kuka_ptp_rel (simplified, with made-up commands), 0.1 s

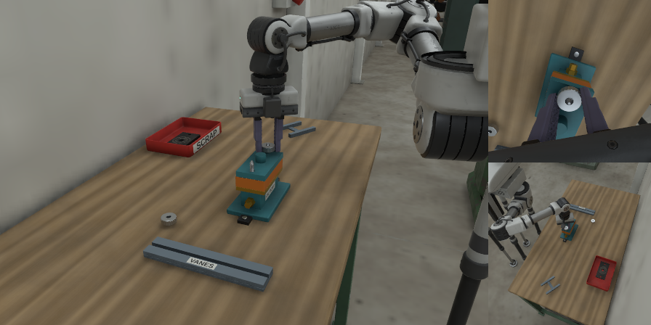R joints 80 108 -76 132 -67 88 -67, 570 -53 988, 0 0 -100, -86 -51 0, 29. Torso joints 612. Base. Camera 321 667 1316, 35 -83 -43, -92 -38 -2

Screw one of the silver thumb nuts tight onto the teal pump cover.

PTP_REL {A1 -0.04, A2 0.76, A3 -0.09, A4 -0.19, A5 0.54, A6 -0.32, A7 11.84}
GRIP(0.0)
SET_torso({t1 -1.3})
